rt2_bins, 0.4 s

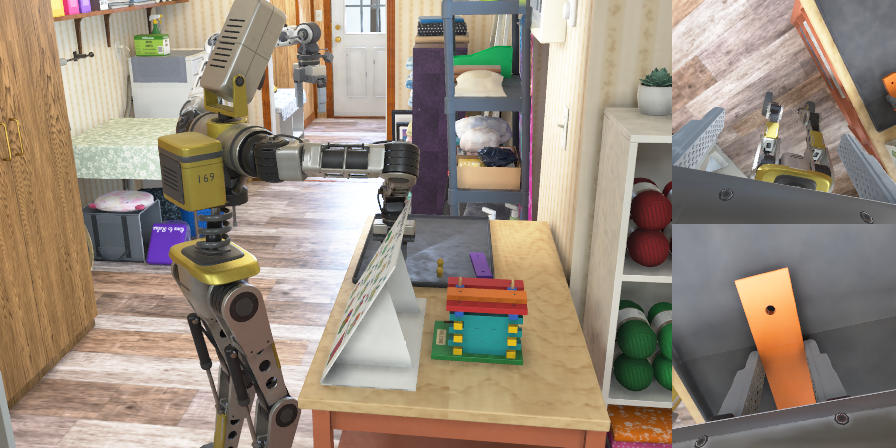R 392 -245 19, 0 0 -100, 72 -69 0, 39. L 381 133 403, 0 0 -100, 0 -100 0, 110. Base. Camera -773 -1686 797, 53 78 -34, 82 -57 -3

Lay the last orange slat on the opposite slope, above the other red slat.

0 129 127 148 128 128 124 188 128 128 128 128 128 128 0 128 128 128
